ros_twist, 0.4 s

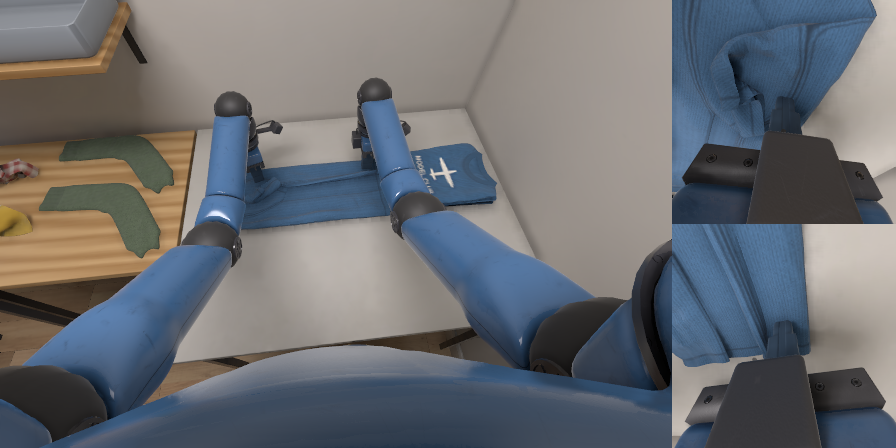R 663 -161 802, -5 0 -100, 100 1 -5, 0. L 648 153 805, -5 -2 -100, 95 30 -6, 0. Base. Camera 96 -7 1483, 48 -5 -87, -11 -99 0

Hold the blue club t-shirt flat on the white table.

right_twist: {linear: {x: 0.001, y: 0.000, z: -0.014}, angular: {x: 0.00, y: 0.00, z: 0.00}}
right_gripper: {position: 0.000}
left_twist: {linear: {x: 0.002, y: -0.001, z: -0.014}, angular: {x: 0.00, y: 0.00, z: 0.00}}
left_gripper: {position: 0.000}
cmd_vel: {linear: {x: 0.000, y: 0.000}, angular: {z: 0.000}}
